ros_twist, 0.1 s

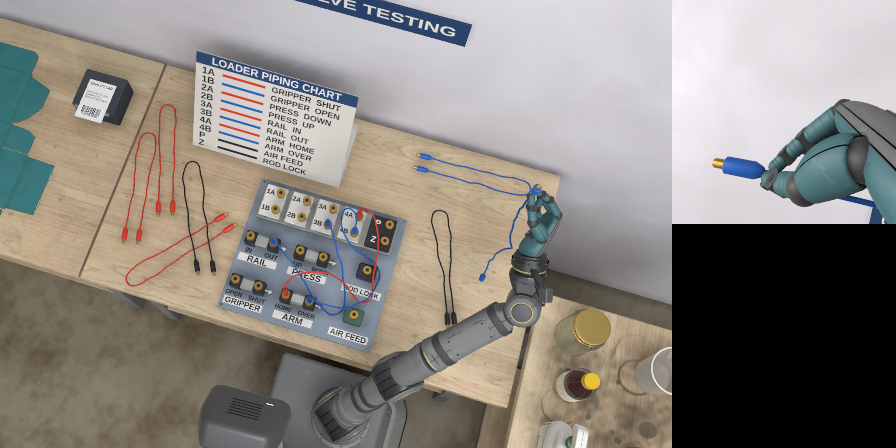R 468 -202 725, 34 61 72, 87 -49 0, 0, tips 13 35 104, 13 48 105, 5 38 53. Base. Camera -39 16 1957, 28 7 -96, 29 -96 2

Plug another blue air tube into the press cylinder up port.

twist: {linear: {x: 0.000, y: 0.000, z: 0.000}, angular: {x: 0.00, y: 0.00, z: 0.00}}
gripper: {position: 0.000}
thumb: {thumb_x: 0.000, thumb_y: 0.000, thumb_z: 0.000}
index: {index_x: 0.000, index_y: 0.000, index_z: 0.000}
middle: {middle_x: 0.000, middle_y: 0.000, middle_z: 0.000}
cmd_vel: {linear: {x: 0.000, y: 0.000}, angular: {z: 0.00}}
